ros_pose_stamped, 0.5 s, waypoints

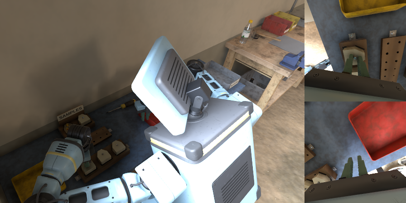R 421 -35 99, 0 1 -100, -30 -95 0, 15. L 390 341 74, 0 0 -100, 93 -36 0, 15. Base. Camera -166 515 973, 52 -52 -68, -66 -75 7
right_pose: {position: {x: 0.4213, y: -0.0353, z: 0.0988}, orientation: {x: -0.988, y: 0.154, z: 0.002, w: 0.002}}
right_gripper: {position: 0.0153}
left_pose: {position: {x: 0.3903, y: 0.3414, z: 0.0740}, orientation: {x: -0.824, y: -0.567, z: 0.002, w: 0.000}}
left_gripper: {position: 0.0148}
base: {forward: 0.0000, left: 0.0000, turn_left: 0.000}

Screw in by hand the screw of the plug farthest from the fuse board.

right_pose: {position: {x: 0.4214, y: -0.0353, z: 0.0985}, orientation: {x: -0.988, y: 0.154, z: 0.002, w: 0.004}}
left_pose: {position: {x: 0.3898, y: 0.3411, z: 0.0735}, orientation: {x: -0.404, y: -0.915, z: 0.001, w: 0.001}}
base: {forward: 0.0000, left: 0.0003, turn_left: 0.000}
